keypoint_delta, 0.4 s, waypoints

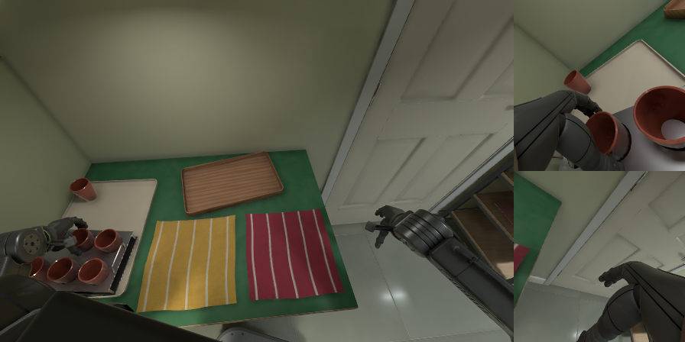R 338 577 278, 0 100 0, 38 0 92, 81, tips 13 -11 103, 20 89 104, 5 90 105, -9 33 56, -18 33 50. L -502 611 263, 0 100 0, 34 0 -94, 69, tips 13 2 105, 20 -80 105, 6 -80 105, -8 -34 52, -18 -34 46. Base. Head 14 50. Camera 684, 0 76 65, 100 0 0

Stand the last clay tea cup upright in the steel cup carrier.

R501500500499500500498500501t500500500i500500500m500500500r500500501l499500500 L499468502501500496499499505t500500500i500500500m500500500r500500503l501500503 B500500500
